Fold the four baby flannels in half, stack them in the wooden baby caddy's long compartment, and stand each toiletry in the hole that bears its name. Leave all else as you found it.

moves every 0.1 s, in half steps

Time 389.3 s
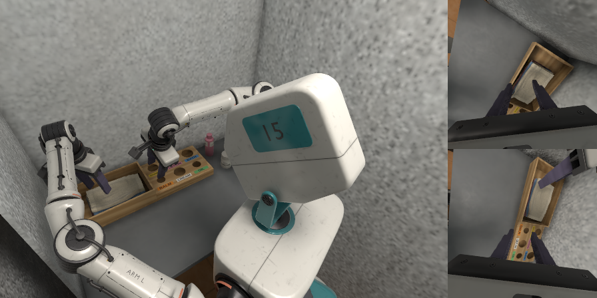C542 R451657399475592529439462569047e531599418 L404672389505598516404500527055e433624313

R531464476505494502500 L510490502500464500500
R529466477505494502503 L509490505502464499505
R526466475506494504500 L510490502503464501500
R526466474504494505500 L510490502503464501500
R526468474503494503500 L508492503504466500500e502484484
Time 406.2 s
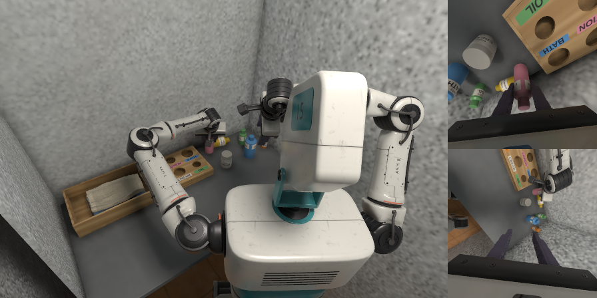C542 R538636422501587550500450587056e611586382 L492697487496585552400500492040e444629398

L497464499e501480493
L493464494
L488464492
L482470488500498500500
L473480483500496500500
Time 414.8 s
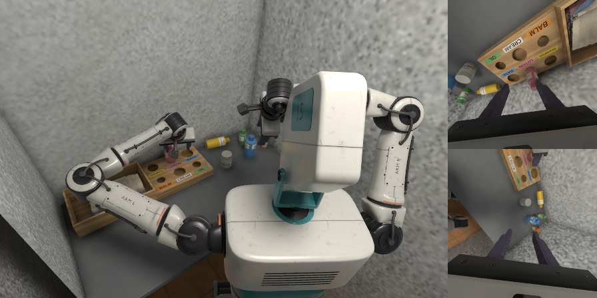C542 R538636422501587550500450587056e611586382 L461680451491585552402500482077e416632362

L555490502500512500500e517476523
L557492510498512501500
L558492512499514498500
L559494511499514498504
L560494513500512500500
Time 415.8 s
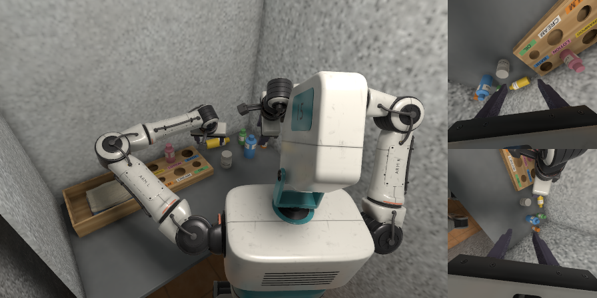C542 R538636422501586550500450587056e611586382 L495677459503585553400499506083e430621380

L562498517499512498500
L561496519502512499500
L557498521500510500500
L556498519500508500503e539486529
L556498519502508499500e540488526
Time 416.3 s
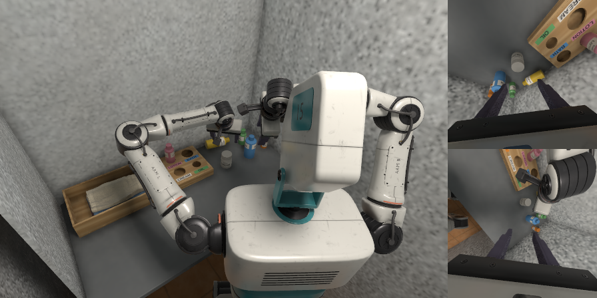C542 R538636422501587550500450587056e611586382 L511676464508585552401499515083e441618389

L554498520502508499500e538494527
L553500521500508500500e538498527
L551504522500508500500e537498525
L548506521500506500500
L546508521499506498500
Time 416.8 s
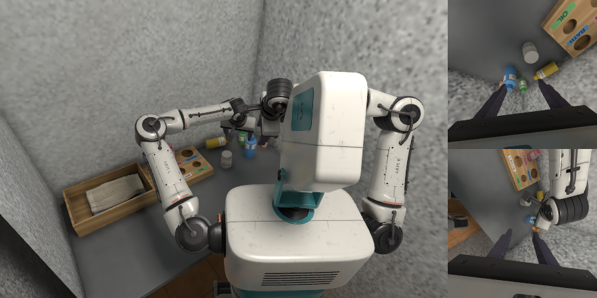C542 R538636422501587550500450587056e611586382 L525677470511585551402499522086e452617397

L544510522501506497500
L543512523502504499500
L541514524500504500500
L538514523500504500500
L531514521502504499500
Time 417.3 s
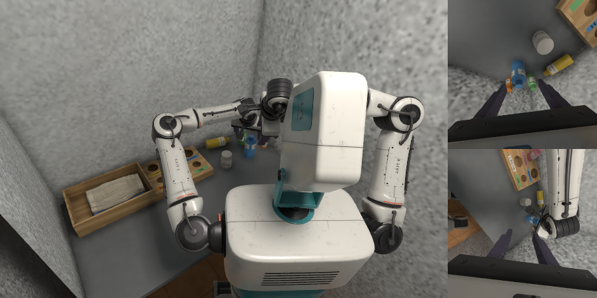C542 R538636422501587550500450587056e611586382 L536680476513585550403500526086e462620403

L523510518
L516508511
L509504505
hold
hold
hold
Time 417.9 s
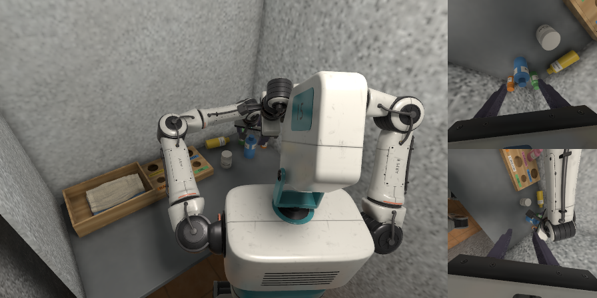C542 R538636422501587550500450587056e611586382 L539682478514585551404500527086e466621405

L500502500e504494498
L501506502
L502512504
L500518504
L502520506
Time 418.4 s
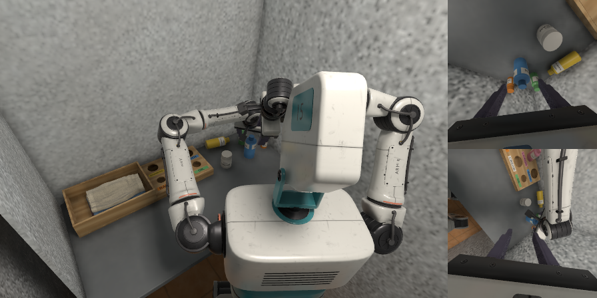C542 R538636422501587550500450587056e611586382 L540685479514585551404500527086e466622405

L503522507
L501524508
L501524508
L503524507500502500500
L504524509
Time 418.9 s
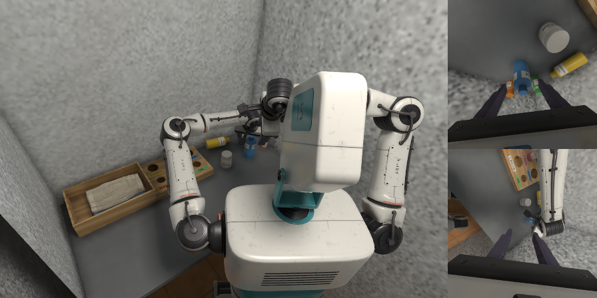C542 R538636422501587550500450587056e611586382 L540692481514585551404500527086e467625407

L502522510
L502522510
L504524509
L504524509e511504504
L502522510e511504504
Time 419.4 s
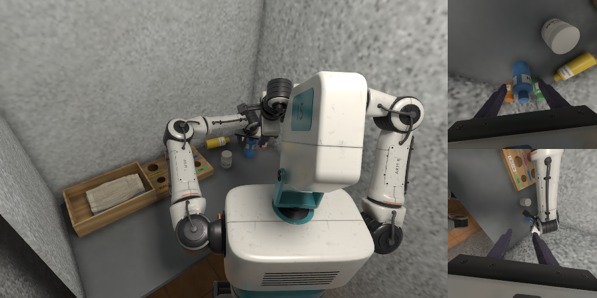C542 R538636422501587550500450587056e611586382 L541698484514585551404500527086e469628409

L502520510e509512507
L502520510
L502516510
L501512506
L502508504
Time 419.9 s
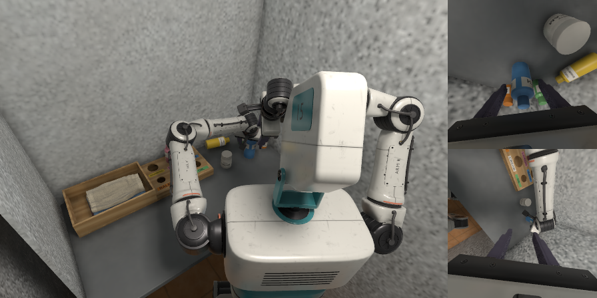C542 R538636422501587550500450587056e611586382 L542703486515585551404500527086e471631410

hold
hold
hold
L500500500500500500497
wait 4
L500500500500500500497
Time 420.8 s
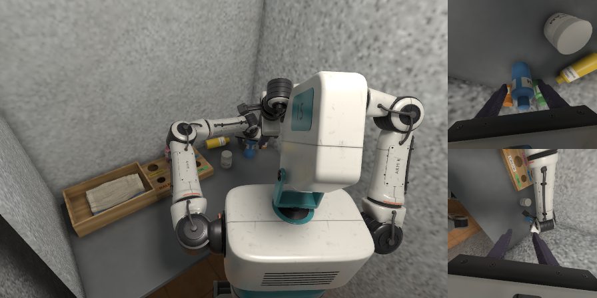C542 R538636422501587550500450587056e611586382 L542703486515585551404500527083e471632410

hold
L500500500500500500497
hold
L500500500500500500497
hold
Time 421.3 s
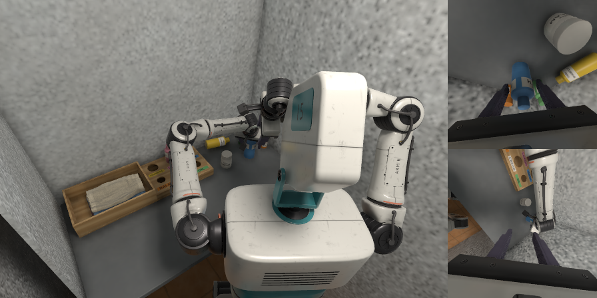C542 R538636422501587550500450587056e611586382 L542703486515585551404500527074e471632410

L500500500500500500497
hold
L500500500500500500497
hold
L500500500500500500497
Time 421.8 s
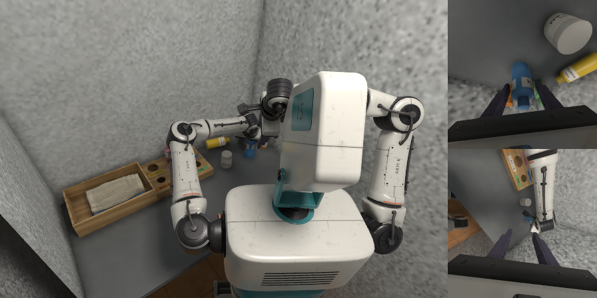C542 R538636422501587550500450587056e611586382 L542703486515585551404500527068e471632410

hold
L500500500500500500497
hold
L500500500500500500497
hold
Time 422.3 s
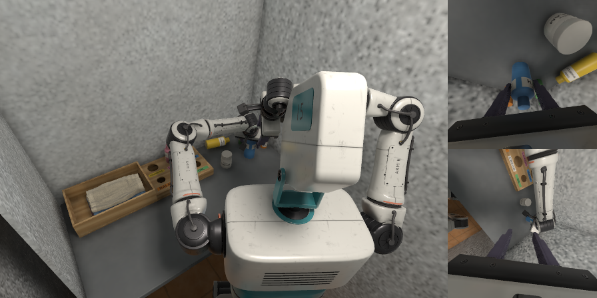C542 R538636422501587550500450587056e611586382 L542703486515585551404500527059e471632410

L500500500500500500497
hold
L500500500500500500497
hold
L500500500500500500497
hold
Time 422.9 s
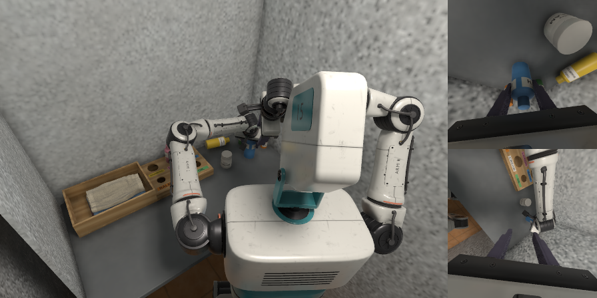C542 R538636422501587550500450587056e611586382 L542703486515585551404500527052e471632410

L500500500500500500497
L500500500500500500497
L500500500500500500497
hold
L500500500500500500497
hold
L500498500
L500494500
L500488500
L498478501
L498470501
L498464501
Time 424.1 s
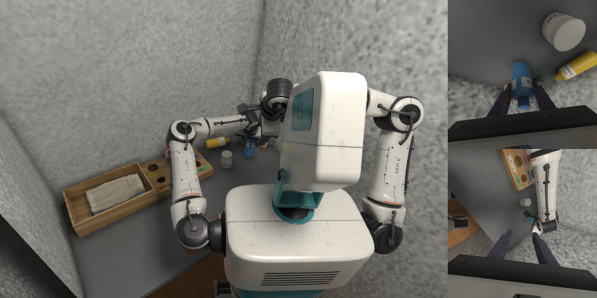C542 R538636422501587550500450587056e611586382 L542700487514585551404500527052e471630410

L497462499500498500500
L493462499
L489464500502496499500
L480464500502494499500e492478491
L474466500500494500500e486478488
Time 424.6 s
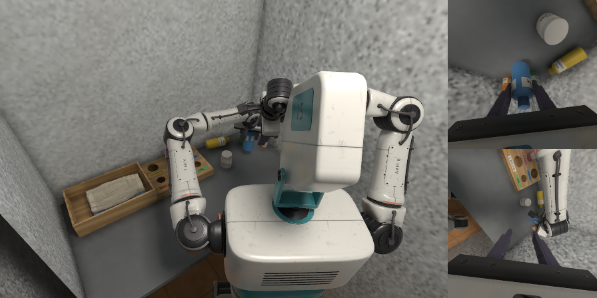C542 R538636422501587550500450587056e611586382 L540690487513585552403500525052e469626408

L466470502500494500500e483484490
L459478500500492500500
L454486498500490500500
L450490500500490500500
L445492500500488500500
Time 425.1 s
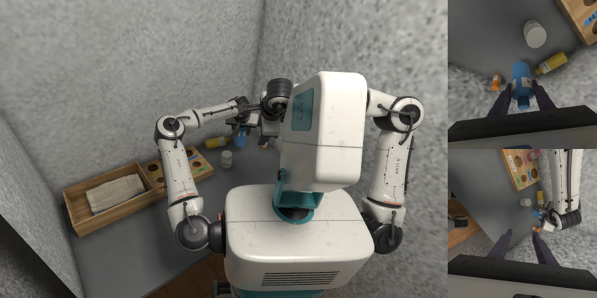C542 R538636422501587550500450587056e611586382 L527684487509585553401500517052e463623405

L443494499500488500500
L443494499500490500500e469492485
L441496499498488501500
L441496499500488500500
L441498499501488502500
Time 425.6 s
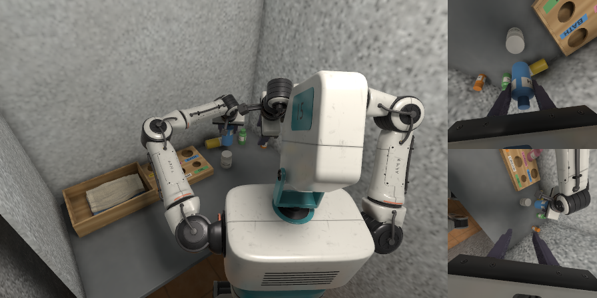C542 R538636422501587550500450587056e612586382 L511683487503585553400500505052e453622401

L440496498501488502500
L444496496500488500500
L444498496500490500500e472498481
L444500496500490500500e474496481
L447500493500490500500
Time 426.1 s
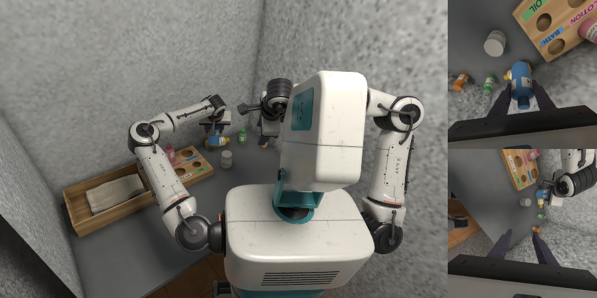C542 R538636422501587550500450587056e612586382 L495683486497585553400500495052e445622396

L448502490500490500500
L447506488498488501500
L448506485498488501500
L452506484500490500500
L454506485500492500500
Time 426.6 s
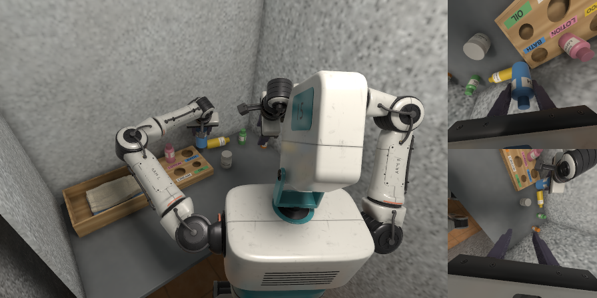C542 R538636422501587550500450587056e612586382 L481684482492585552401500485052e438624390

L457508486500492500500e480498478
L461508484500490500500e480500480
L463508485500490500500e481506482
L466512486500492500500e483508486
L469514489500492500500e486506487
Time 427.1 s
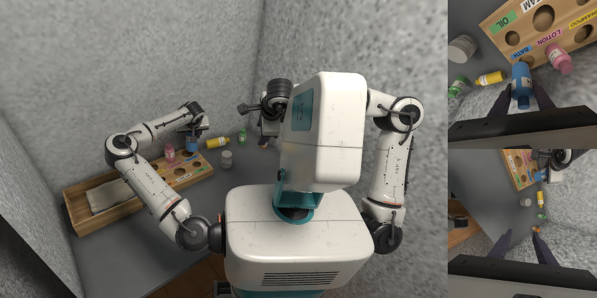C542 R538636422501587550500450587056e611586382 L470687479488585552403500477052e432625385

L476516489500492500500
L481514491500494500500
L489512494
L494508496500498500500
L497504497
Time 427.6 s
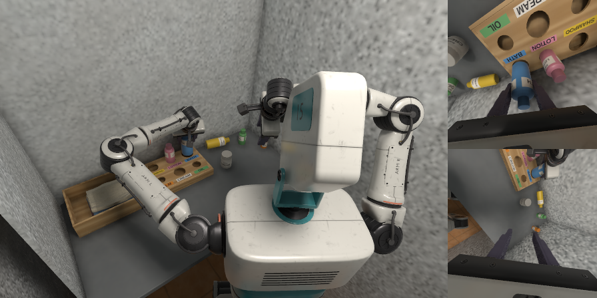C542 R538636422501587550500450587056e611586382 L465691477485585551404500472052e430627383

hold
hold
hold
L500500500
L500504500
L501506502
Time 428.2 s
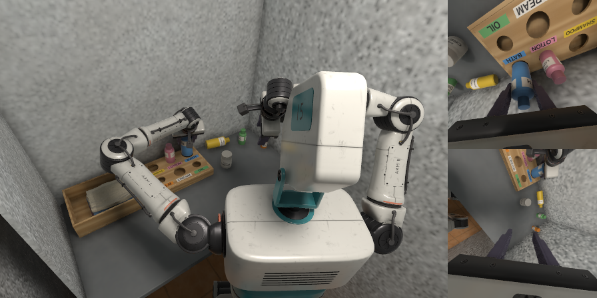C542 R538636422501587550500450587056e611586382 L465692477485585551404500472052e429627383

L500504500
L500504500
L500504500
L500504500
L500504500
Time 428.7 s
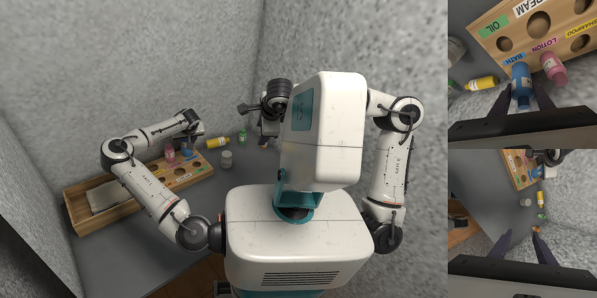C542 R538636422501587550500450587056e611586382 L465694477485585551404500472052e429628383

L500504500
L500504500
L502506499
L501508497
L499510498
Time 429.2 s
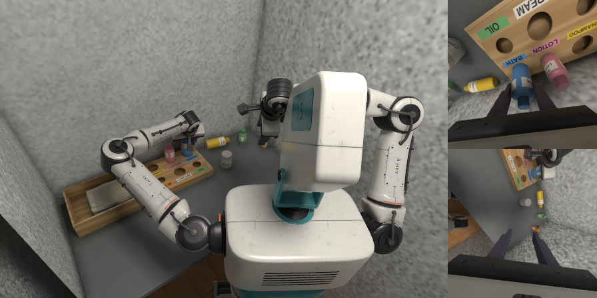C542 R538636422501587550500450587056e611586382 L465695477485585551404500472052e429629384

L500510500
L500510500
L500510500
L500508500
L500508500
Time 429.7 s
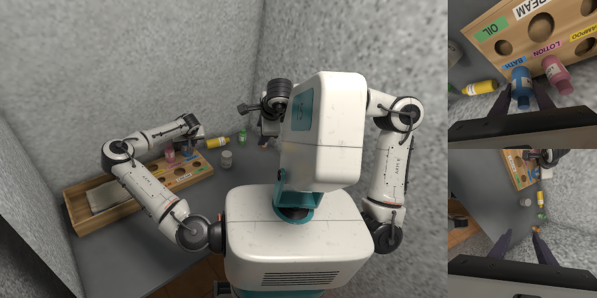C542 R538636422501587550500450587056e611586382 L465699477485585551404500472052e429630384

L502506499
L502506499
L500504500
L500504500
hold
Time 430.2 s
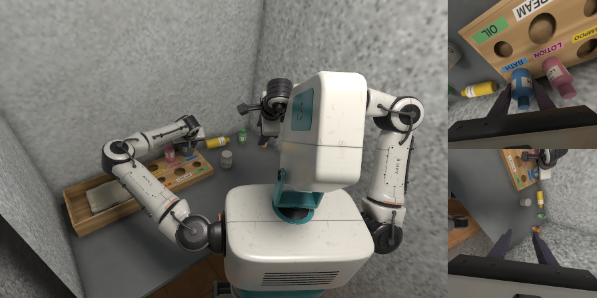C542 R538636422501587550500450587056e611586382 L465701477485585551404500472052e429631384

L500502500
hold
L500504500
L499506498
hold
L500508500
L500510500
L500500500
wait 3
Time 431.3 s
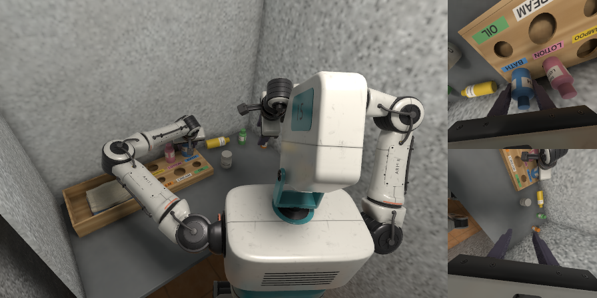C542 R538636422501587550500450587056e611586382 L465701477485585551404500472052e429631384

hold
hold
L499500498500500500516
hold
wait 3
L500496500
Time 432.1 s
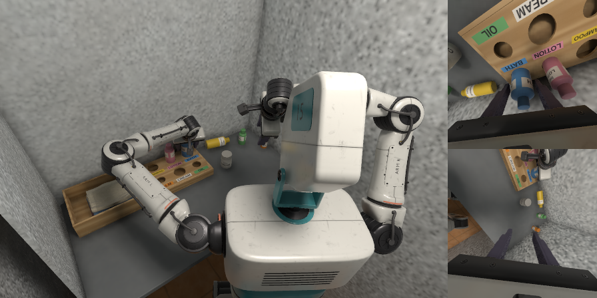C542 R538636422501587550500450587056e611586382 L465701477485585551404500472068e429631384

L500492500
L502486499
L502482495
L503480492
L502480488
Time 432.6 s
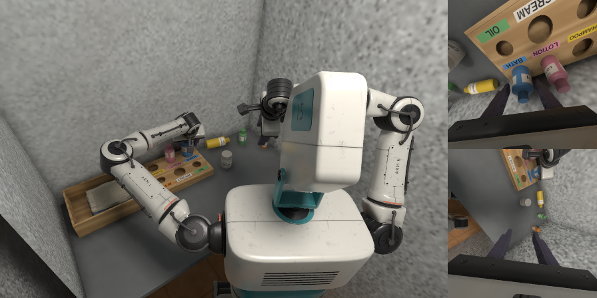C542 R538636422501587550500450587056e611586382 L466697476485585551404500472068e429630383

L503478486
L504476485
L507476482
L508478477
L508478473
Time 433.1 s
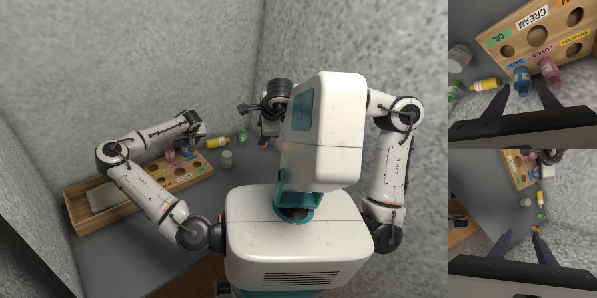C542 R538636422501587550500450587056e611586382 L467690471485585551404500472068e427628380

L509480470
L510482467498502501500
L513484464498504501503e492488482
L516484462500506500500
L522488466500506500506
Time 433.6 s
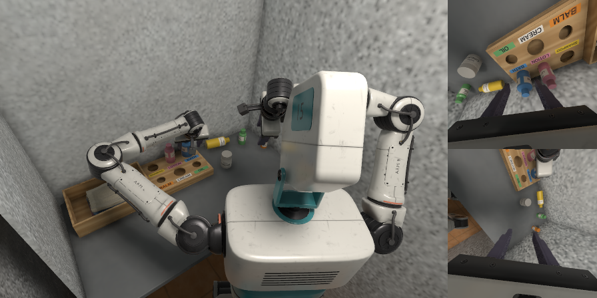C542 R538636422501587550500450587056e611586382 L471685460487585552403500475070e425626375

L534494477498508501500
L545498489498512501500
L552502495500514500500
L554504498500514500505
L556502500499516498500e520488520
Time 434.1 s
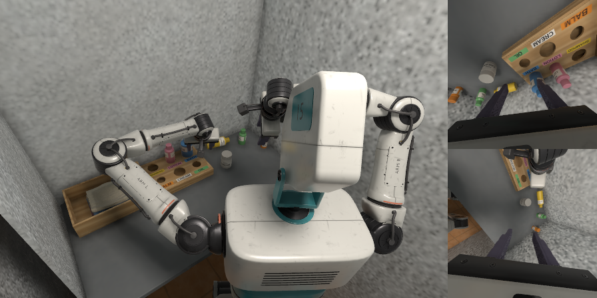C542 R538636422501587550500450587056e611586382 L484685458492585552401499487079e427624379

L556502500499516498500e521486519
L554502498500514500500
L552504499500512500503
L551506502500512500500
L549506503500512500500
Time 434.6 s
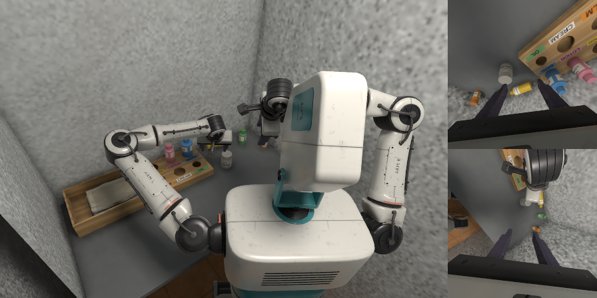C542 R538636422501587550500450587056e611586382 L499686458499585553400499499082e434622385

L545508502499512498500
L541510504499510498500
L538514507500508500500
L533518512502508499500e521498517
L527518512502506499500
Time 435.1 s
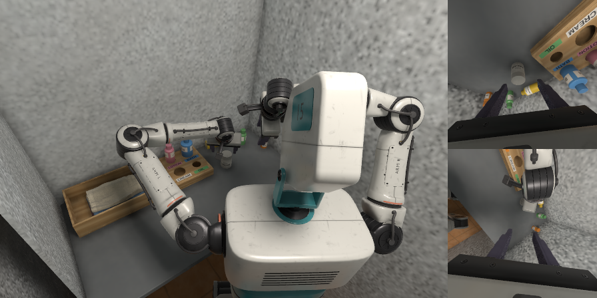C542 R538636422501587550500450587056e611586382 L509690460504585553400500508082e440622391

L519516509500504500500
L512512508
L507508506
hold
hold
L500502500
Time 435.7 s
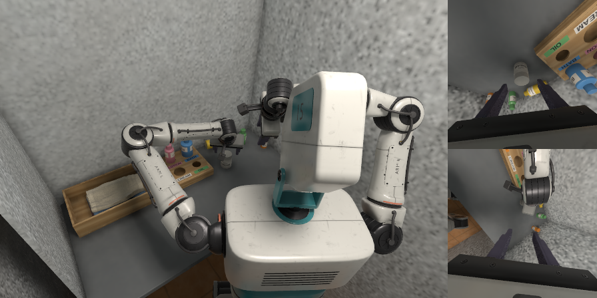C542 R538636422501587550500450587056e611586382 L512692461504585552400500509082e442622393

L501504502
L502510504
L501516506502502499500
L501520508
L501522508
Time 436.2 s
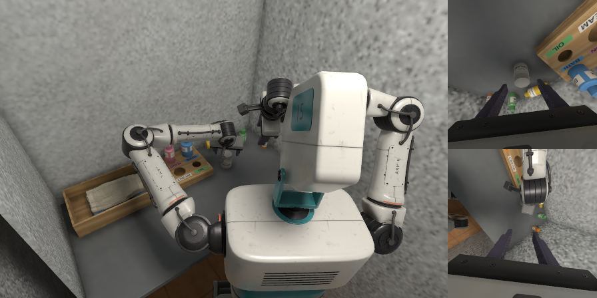C542 R538636422501587550500450587056e611586382 L512695463505585553400500510082e442624394

L501522508
L501522508
L500522511
L500520511
L502520510
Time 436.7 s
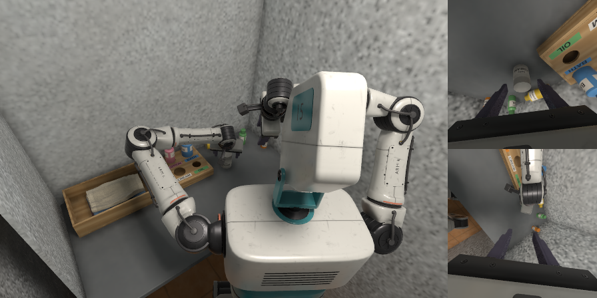C542 R538636422501587550500450587056e611586382 L512701465505585553400500510082e443627396

L502520510
L502518510
L500516509
L501512506
L500506504
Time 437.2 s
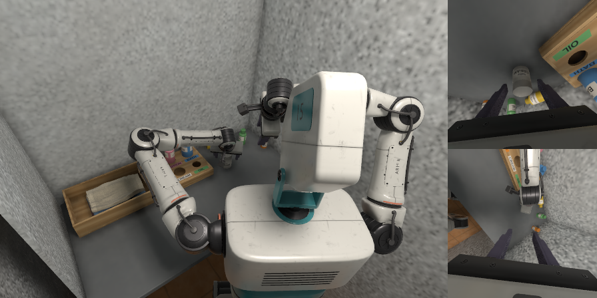C542 R538636422501587550500450587056e611586382 L513706468505585553400500510082e445630398

hold
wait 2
L500500500500500500497
hold
hold
L500500500500500500497
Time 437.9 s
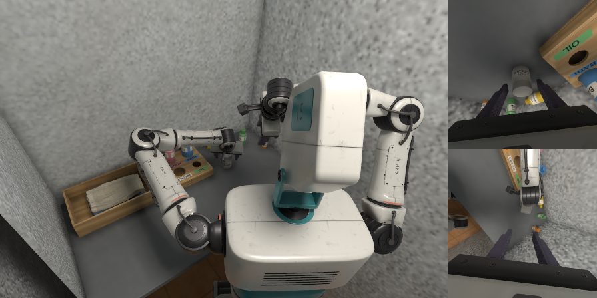C542 R538636422501587550500450587056e611586382 L513706468505585553400500510079e445630398

hold
L500500500500500500497
hold
L500500500500500500497
hold
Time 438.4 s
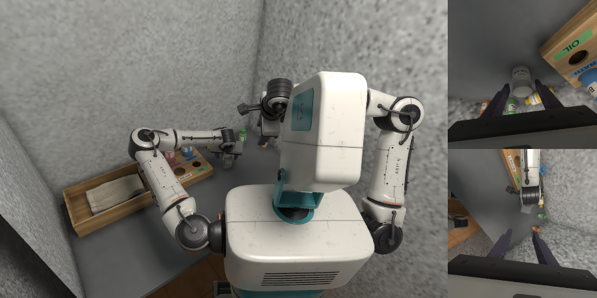C542 R538636422501587550500450587056e611586382 L513706468505585553400500510070e445630398

L500500500500500500497
hold
L500500500500500500497
hold
L500500500500500500497
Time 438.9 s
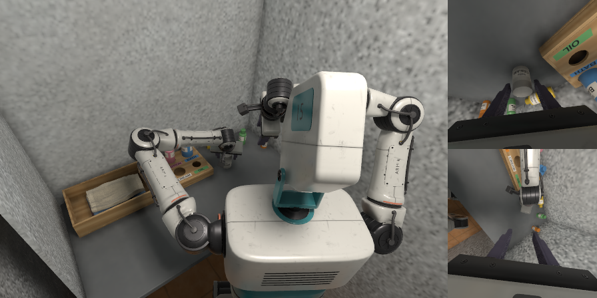C542 R538636422501587550500450587056e611586382 L513706468505585553400500510064e445630398

hold
L500500500500500500497
hold
L500500500500500500497
hold
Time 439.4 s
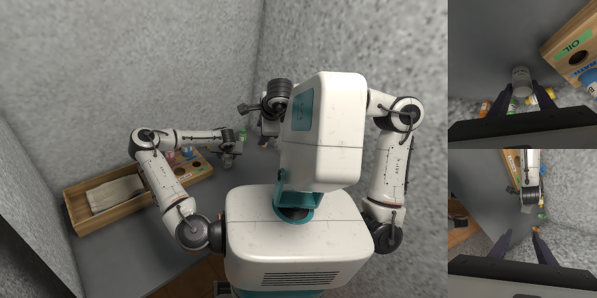C542 R538636422501587550500450587056e611586382 L513706468505585553400500510055e445630398

L500500500500500500497
hold
L500500500500500500497
hold
L500500500500500500497
hold
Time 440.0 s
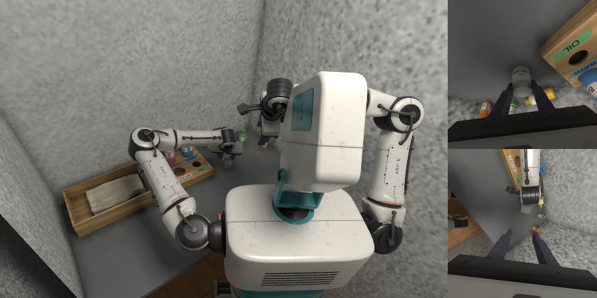C542 R538636422501587550500450587056e611586382 L513706468505585553400500510047e445630398

L500500500500500500497
hold
L500500500500500500497
hold
L500500500500500500497
hold
L500500500500500500497
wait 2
L500496500
L500488500500500500497e501488497
L500478500e499482494
L502472499
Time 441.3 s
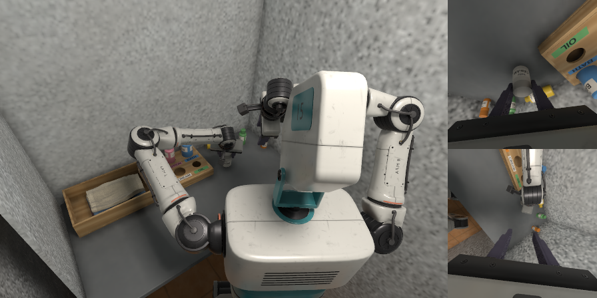C542 R538636422501587550500450587056e611586382 L513703468505585553401500510047e445628398

L499468498497500499500
L496464500
L493464499500498500500
L487466495501496502500
L479470492500494500500
